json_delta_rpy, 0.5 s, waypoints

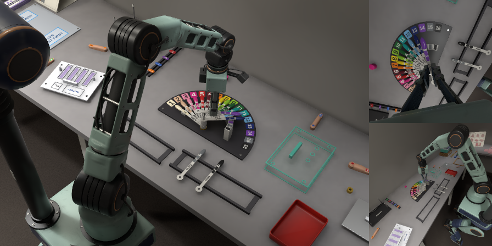R 532 74 117, -1 0 -100, -77 -64 0, 9. Base. Camera -277 -563 1238, 47 45 -76, 69 -72 0

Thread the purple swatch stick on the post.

{"arm": {"position": {"x": 16.3, "y": -11.2, "z": -11.2}, "rotation": {"roll": -0.1, "pitch": -0.6, "yaw": -4.7}, "grip": 0.00}, "base": {"forward": 0.0, "left": 0.1, "turn_left": 0.0}}
